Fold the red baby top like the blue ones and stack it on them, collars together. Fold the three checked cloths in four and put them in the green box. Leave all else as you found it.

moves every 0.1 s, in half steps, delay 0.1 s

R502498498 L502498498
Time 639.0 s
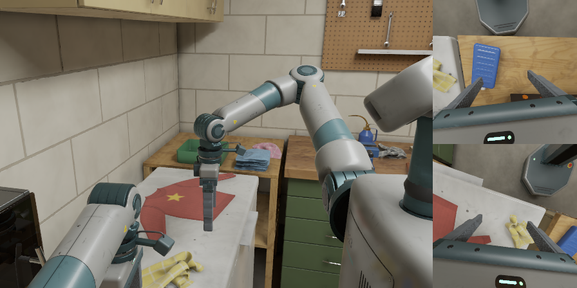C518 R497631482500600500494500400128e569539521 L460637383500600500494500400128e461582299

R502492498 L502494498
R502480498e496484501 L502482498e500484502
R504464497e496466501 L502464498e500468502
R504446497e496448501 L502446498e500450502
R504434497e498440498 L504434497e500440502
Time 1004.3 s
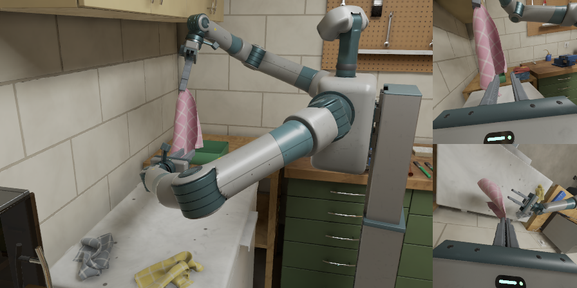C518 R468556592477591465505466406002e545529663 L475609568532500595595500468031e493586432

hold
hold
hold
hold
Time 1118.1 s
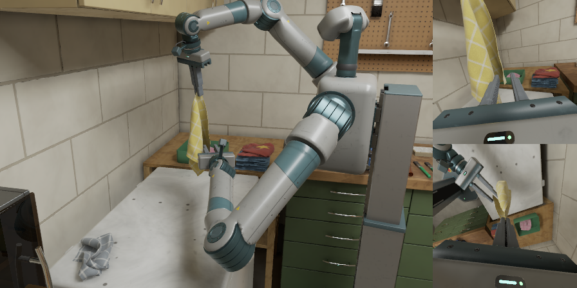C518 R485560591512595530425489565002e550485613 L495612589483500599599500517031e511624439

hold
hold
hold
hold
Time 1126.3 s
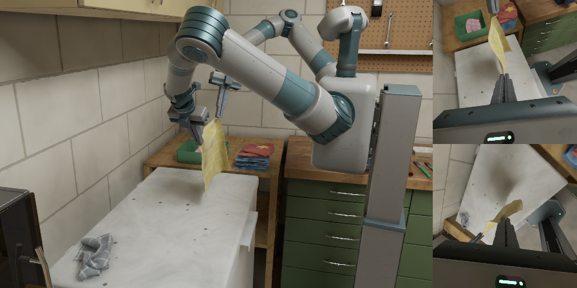C518 R503586606481593469594526522002e582492672 L486599562522583551592500461002e495503455

R511524506482536489500e503534532 L498498490480500511500e510468537
R509522507484534488500e501536530 L499496492481500511500e508470535
R509522505484534488500e501538530 L499496492481500511500e508472537
R509524503484532488500e500534526 L501498492481500511500e508474537
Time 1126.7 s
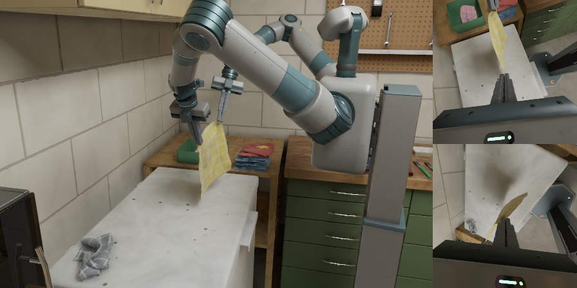C518 R505590607480591464598521499002e583497677 L486599561517590541592501460002e497497461

R509524503484532488500e503526520 L501498492481500511500e508476537
R509524505484534488500e502518514 L501496494483500511500e506478538
R509522503484534488500 L501496494483500509500
R507520503486532488500 L499498494483500509500e504482538
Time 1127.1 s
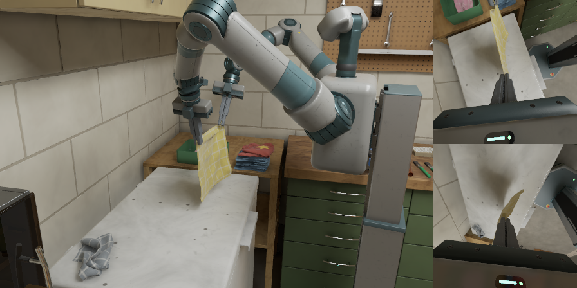C518 R506595608479589459597513478002e584501681 L485598560511594532592502460002e499492467

R506518501488528490500 L499498496485498508500e501488534
R504514501491524491500 L499498496487500508500
R504510501493518493500 L501498496491500506500e497500519
R504506501495510497500
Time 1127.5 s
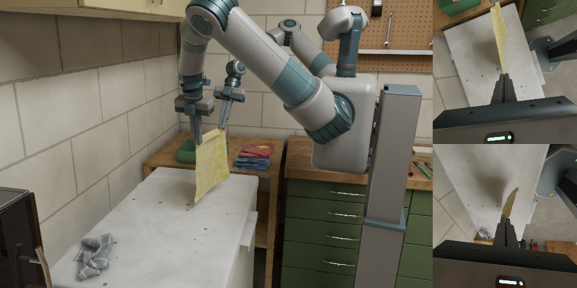C518 R506598608477587456592505462002e585502682 L485598560507597524592503460002e500489472

L502498498496500503500
hold
hold
hold
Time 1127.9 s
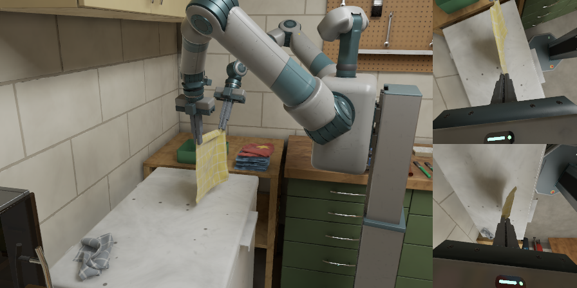C518 R506599608476586455591504459002e585503682 L485598559506597522592503460002e500489474

hold
hold
hold
hold
hold
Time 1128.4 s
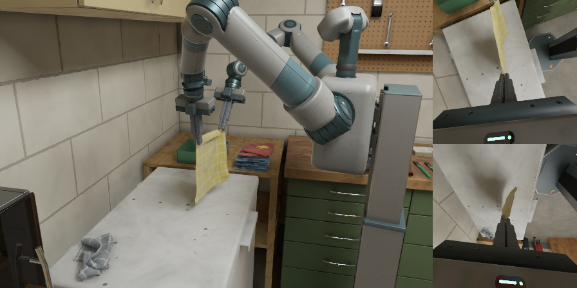C518 R507599608476586455591504459002e585503682 L485598559506597522592504460002e500489474

hold
R502506500 L502508498e486516498
R502516500 L502518498e477526497
R500530500 L498532498e467540495
R496540503502500498500 L494542501e461548496
R490546504 L488546502e457558497
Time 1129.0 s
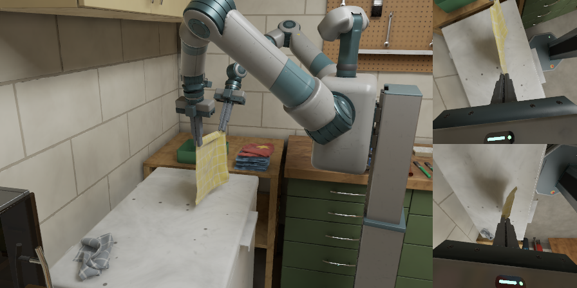C518 R506601608476586455591504459002e584504682 L485601560506597522592504460002e497492473

R485548506502500498500 L485548504500500498500e453564497
R476546512502500498500 L475546508e451570500
R468542515499498496500 L466542514499500496500e450576504
R459540521 L458540517499500496500e453580507
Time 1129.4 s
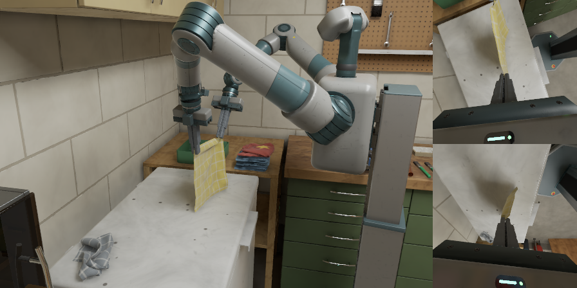C518 R504609609477587455591502459002e579508682 L482609561507597521592503460002e490501473

R455538521499498496500 L452538520497500496500e455582511
R455538521499500496500 L454538519497500496500e457582511
R459538521499500496500 L456538517497500496500e461580512
R459538521499500496500 L458540517e466576514
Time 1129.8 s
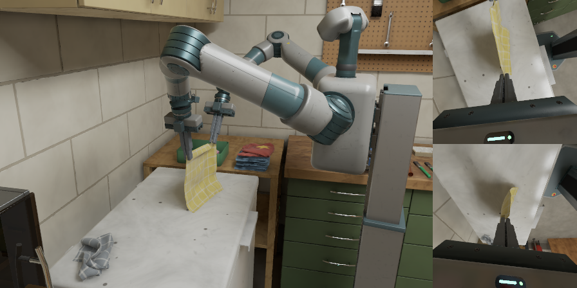C518 R496616613480587454591500460002e573516683 L475616564509597520592500460002e483514474

R460540518 L458540515499502496500
R460540518499498496500 L458540517
R460540518 L458540517497500496500
R461540520499498496500 L460542516498500498500
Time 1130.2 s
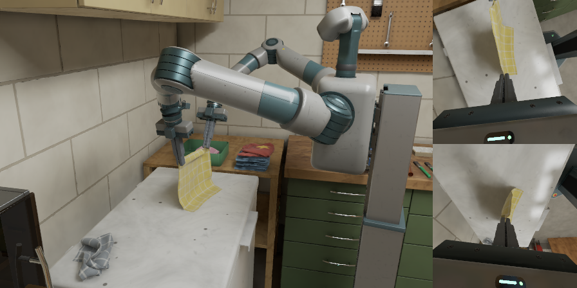C518 R489622616482587453591497460002e568524683 L468622567512597520591497459002e478525476

R461540520 L460542516498500498500
R461540520 L460540516
R460540518 L460540516
R460540518 L460540514500500500500
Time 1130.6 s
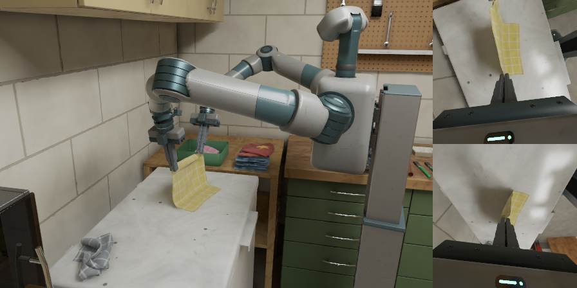C518 R482630619484587452592495460002e562532682 L461630570514597518591495459002e475532482

R460542518 L460542514
R462542518 L460542514
R462542518 L460542516
R464538518 L462540514
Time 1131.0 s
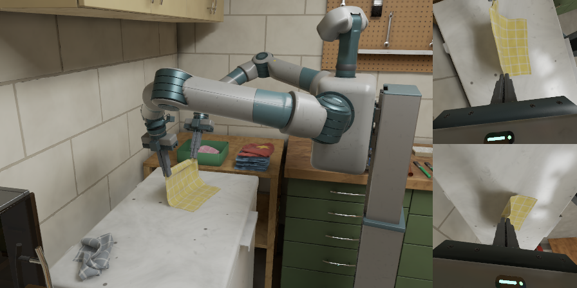C518 R475637622484587452592495461002e558540681 L454637573514597518591494459002e473539487

R468536517 L466536514
R476530514 L473530508
R481522509 L481522507
L488512502
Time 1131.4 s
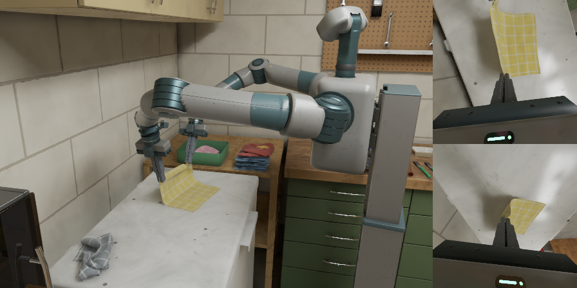C518 R469643625484587452592495461002e554546679 L447643576514597519591494459002e472545492

R496504503
hold
hold
hold
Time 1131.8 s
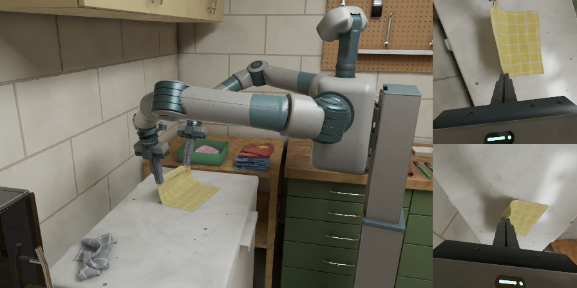C518 R468645625484587453592495460002e553548678 L446645577514597519591495459002e472546493

R508496499502500502500 L507496495501500504500e502492498
R515492496503500506500 L513494492503498508500e502482489
R525488490506502511500 L522490486504498515500
R534486486509504517500 L531488481507498519500
R540490484509506519500e529458516 L539488480510498523500e506470450
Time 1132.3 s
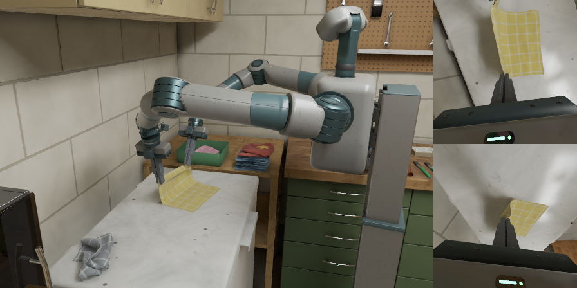C518 R469644625481587454592498460002e554546679 L447645576510597520592499460002e472543491

R546492481509506521500e529460516 L543492477510498525500e505484444
R548498480509504519500e524468512 L545500477510498523500e503500445
R547504478509504519500e515462504 L545504479509498521500e504512451
R547508478509504517500 L543510479509498519500e502524449
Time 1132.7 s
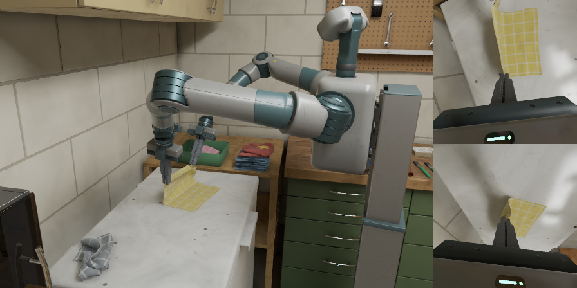C518 R476643622470586459590511457002e560538682 L454643573496597526591514461002e474538482

R549512478506504515500e482432460 L544512481509498519500e501536453
R549512474504500510500e494472485 L536510482507498517500e500534464
R537510480503500506500e518532527 L526508486506498513500e500524476
R525510482503500506500e545604570 L521506491504498510500
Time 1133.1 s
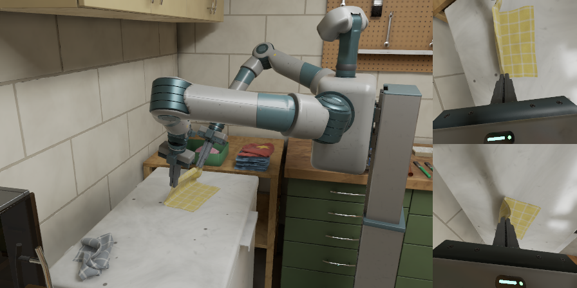C518 R483645618461584463587521456002e559527678 L461645570486594530589525463002e474543474

R518510483e562656585 L517506495503498508500
R518506497503504508500e580682587 L519508495503498508500
R521508503504504512500e582684568 L525512490504498510500e499514496
R527510502504504514500e582680548 L532516487506498513500e499528484
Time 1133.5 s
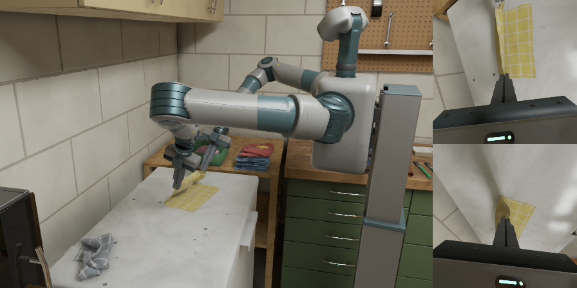C518 R487647615459584464587523456002e568548690 L463647569480593532588531465002e474545471

R533520493504504515500e575674527 L536522484506498515500
R537526488506506515500e570672509 L538528482509498517500
R536532486506506513500e562650498 L536532482509498517500
R534534486504504514500e557630489 L536534482506498515500
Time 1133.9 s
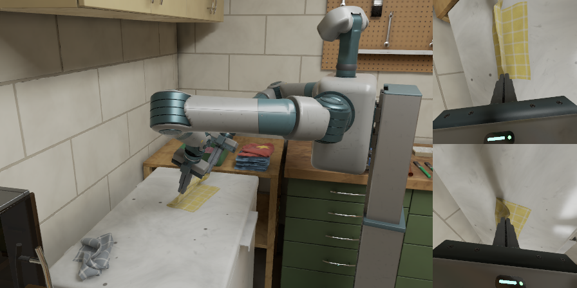C518 R491650615452582467584531455002e581578697 L469650566473589536586539467002e474550468

R532536487504504512500e548606486 L532534485506498513500
R532538487504502510500e544592483 L530536485506498513500
R530538487503502508500e537580480 L528536487506498511500e506566489
R524534488503502506500e535570480 L527536490504500510500e508574485
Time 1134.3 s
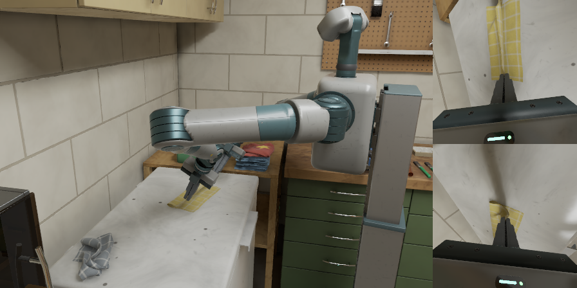C518 R497656613446579470580537454002e590597695 L474656564465585539583547470002e474561466

R519528491e529558481 L519530491503500508500e508566487
R515522494e522544484 L513524492e507548491
R510514496e513528490 L509514494
L506506497
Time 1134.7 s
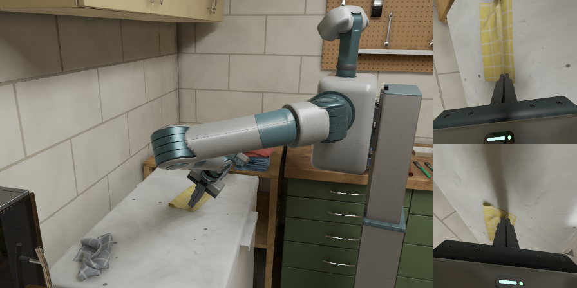C518 R500662611444578472579540454002e596608692 L478662562461583541580552471002e476571463

hold
hold
R502500500500500500510 L502500498500498500510
R502500500500500500507e503514493 L502498498500498500507
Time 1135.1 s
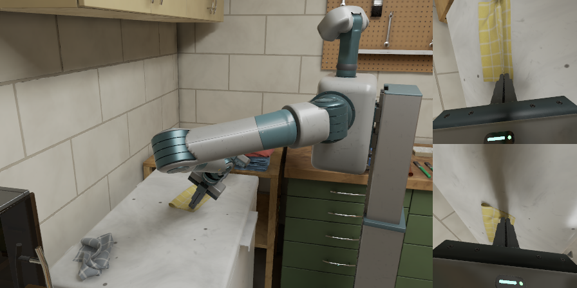C518 R501662611444578472579540454002e597610691 L478663562461583541580552471002e476573463

R504498497e504520489
R504496497500500500506e506522489 L502496500498500498503
R504496497e505518491 L504496499
R504496499500500498504e505518491 L504494497497502496509
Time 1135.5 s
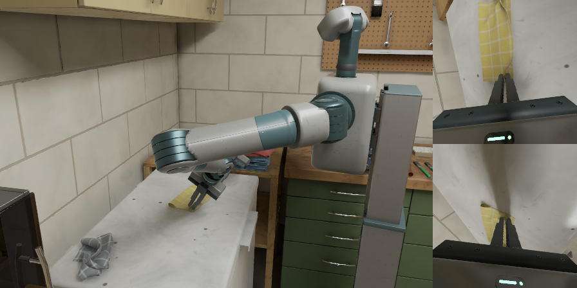C518 R501663611444578472579540454014e598612690 L478663562461583540581552472009e476573463

R508496497e502516489 L506494497497500496500
R510492496501500496500e500516490 L507490495497500494500
R518488497503500493500e500518488 L517488491497500494500
R526482496505500491500e500522486 L526482486495502493500
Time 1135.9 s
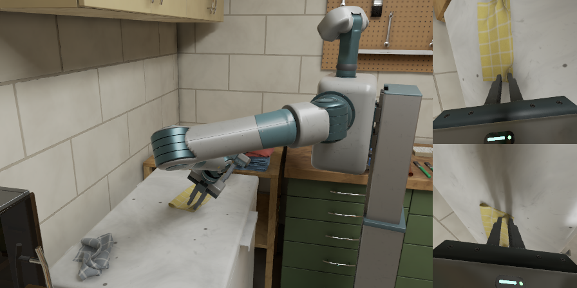C518 R502662611445579472580539454018e599615689 L479662562463584539582550471018e475571463

R536478494507500491500e501524484 L534476483494502491500
R540474494507500491503e498522484 L536472482493500491503
R536474496509498491500e490510489 L530474485494498489500
R530474497509494491500 L520474489494494489500
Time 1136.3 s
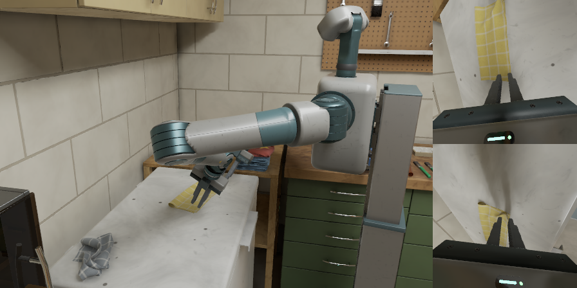C518 R507659610449582474582536455021e600618687 L483659559467587537584545469021e475567462

R524474500515484492500 L510476496496484486500
R519476503519474495504 L502476502496474485504
R517476505522468497500 L500476510497468482500
R516476510522466497500 L496476515497466482500
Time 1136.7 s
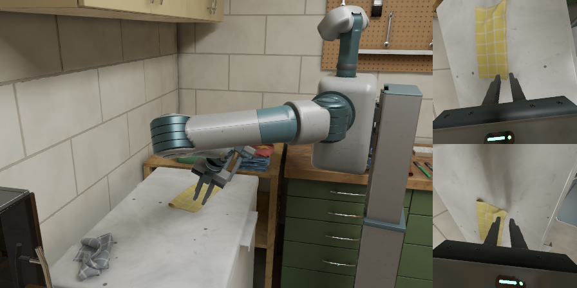C518 R511655610455586477586535464025e596616687 L486655558471590532589537474025e475563464

R516474512522466497500 L497476517497466482500
R516476514522466497504e479474507 L495476519498466484504e491480536
R515476516522466499500e474456512 L493476521498468484500e491480536
R511476519522466499500e482468513 L492478524498468484500e492482538
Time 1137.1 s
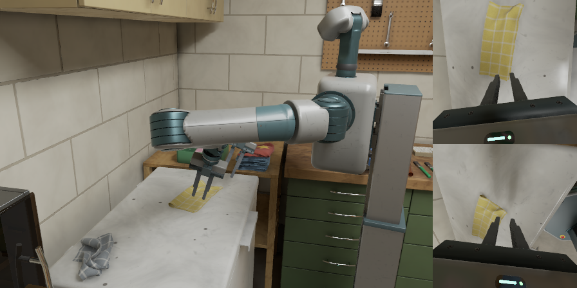C518 R513651612461590480592537486029e592611689 L485651561475594525596527492029e474560469

R511476520524466498500e474452514 L492480528498466484500e494488537
R511478519524466496504e481472507 L490482528499466484505e494490537
R511476517524466496500e473458510 L490484528499466484500
R510480515522466497500e475462506 L488486528499466484500
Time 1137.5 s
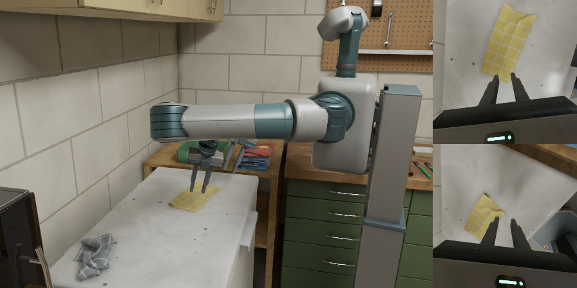C518 R515647615465592485593536510033e588604691 L483648565480596520598518511034e472557475

R510480513522466497500 L488490528498466484500
R510482513520466497505 L488494528498466484504
R510484511518466497500 L490496528498464486500
R510484511516464498500 L490500528496464490500
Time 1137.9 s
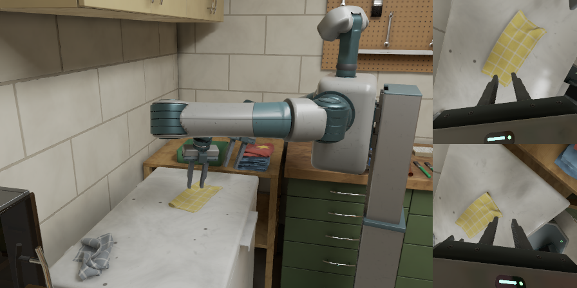C518 R516644618470595490589532533038e585598692 L481646570486598515595509530038e472557481

R509486509516462498500 L491500530497462492500
R509486509515462496504 L489500530497462492504
R509486509515462496500 L487502532497462492500
R507486507515462496500 L487502532497464492500
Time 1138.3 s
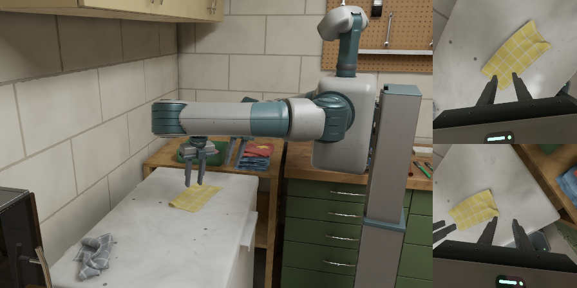C518 R518642620473596493580526554042e583594693 L479647576489599510586504550042e471558488

R507486507514462496500 L487504534497464492500
R507488507514462496504 L485506535497462492504
R509488507514464496500 L485508535495462493500e500504553
R507488505515464496500 L484508537497462494500e502506554
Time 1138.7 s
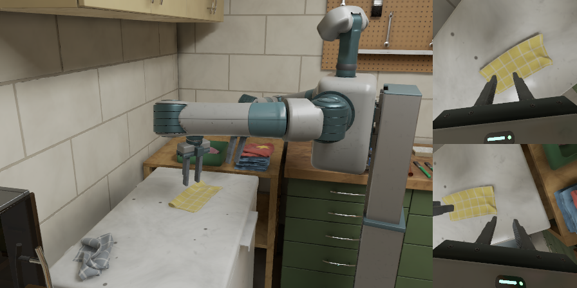C518 R519640621477597495566519572046e581590693 L476647581492600506574501568046e471560495

R507488505515462496500e482474499 L484510539497462494500
R507490505515462496503e484474499 L482510539497462494503
R505492505514464496500 L484512537497466492500
R505494503512468496500 L485512533497468494500
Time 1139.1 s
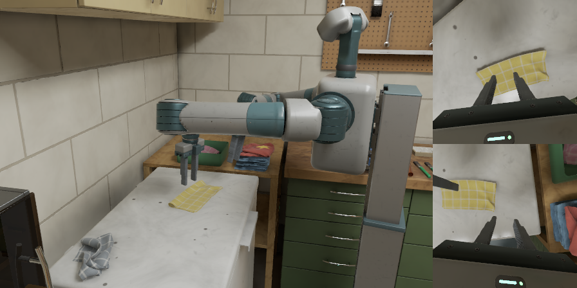C518 R520638622480598499549511587049e578586693 L473649588496600502556501583049e472561504

R504494501510474496500 L490512526497474494500
R504494499508480499500 L491508520499480496500
L496504513
R502498498
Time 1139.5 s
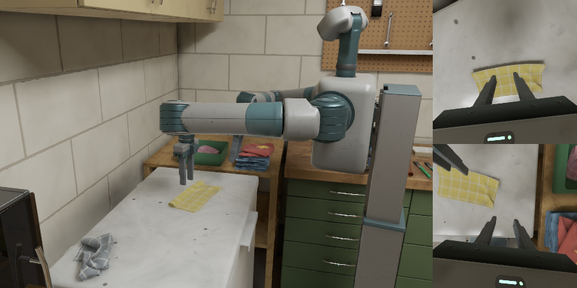C518 R520638623482598502534504594049e576583693 L471652593500600500542501591049e473563511

hold
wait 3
R501498496 L499498496
R499498496
hold
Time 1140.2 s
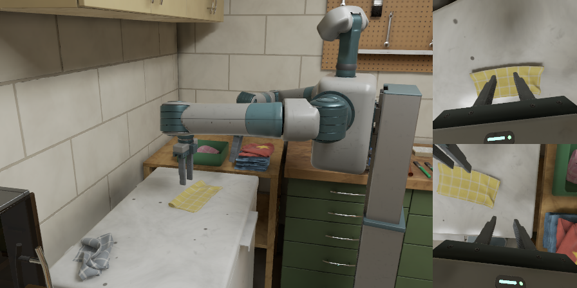C518 R520638623482598502532504595049e576583693 L470652594500600500540500591049e473563511

L501500496
hold
hold
R501498496502494500500 L500502500
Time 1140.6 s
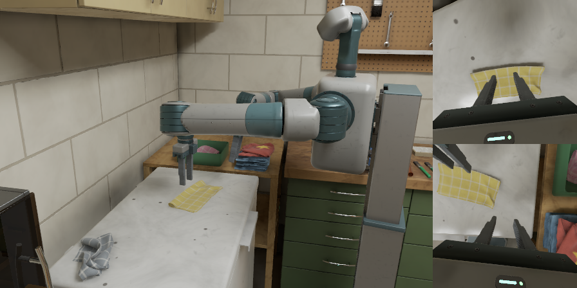C518 R520638623482598502532504595049e576583693 L470652594500600500540500591049e473564511

R503496495504486499503 L498506500
R503496495506478497500 L494512503
R503496495506470497503 L492516503
R501498496508462497500 L493518505
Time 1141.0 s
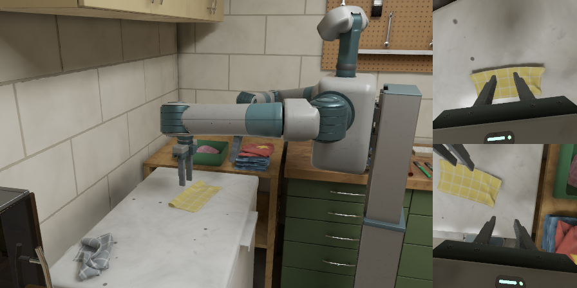C518 R520637623482598503526502597052e575583692 L470653594500600500540500591049e473564512

R501498494508458499500 L493520505
R503498493510456498500 L493522505
R503496493510456498503 L495522505
R503498493510454498500 L498522502
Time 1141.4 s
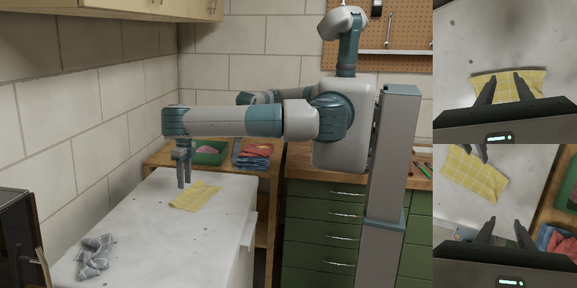C518 R520637622483598503503497600053e574582692 L468657595500600500540500592049e474567513

R501498494510454498500 L498520500
R501498494510456498500 L500520498
R501498494510456498500e489486496 L500518500
R501498494510456498500 L500518498
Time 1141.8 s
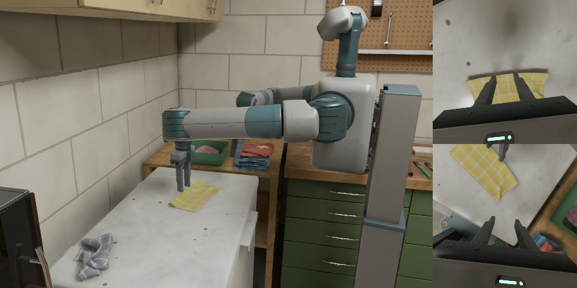C518 R520637622483598504477491597056e573580692 L467661596500600500540500591049e474569514

R501500494510456498503 L500516498
R501500494510460498500 L502514498
R501500494508464499500 L502514498
R501500496506470499500 L502510498
